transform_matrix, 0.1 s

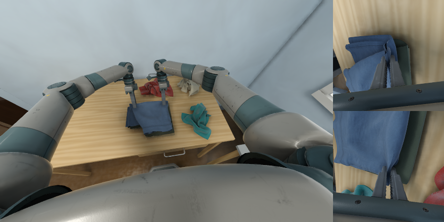R 613 -65 864, -43 1 -90, 90 -1 -44, 9. L 619 146 864, -43 0 -90, 90 -1 -43, 8. Base. Head -9 57. Camera 126 -10 1524, 53 -8 -84, -15 -99 0
right matrix: 0.011 0.900 -0.435 0.613 1.000 -0.007 0.010 -0.065 0.006 -0.435 -0.900 0.864; gripper: 0.009
left matrix: 0.011 0.905 -0.426 0.619 1.000 -0.010 0.004 0.146 0.000 -0.426 -0.905 0.864; gripper: 0.008
base: 0.000 0.000 0.000
head: -0.151 1.001

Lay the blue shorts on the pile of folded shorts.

right matrix: 0.010 0.900 -0.436 0.616 1.000 -0.010 0.001 -0.066 -0.004 -0.436 -0.900 0.859; gripper: 0.005
left matrix: 0.011 0.902 -0.431 0.622 1.000 -0.009 0.007 0.146 0.002 -0.431 -0.902 0.859; gripper: 0.005
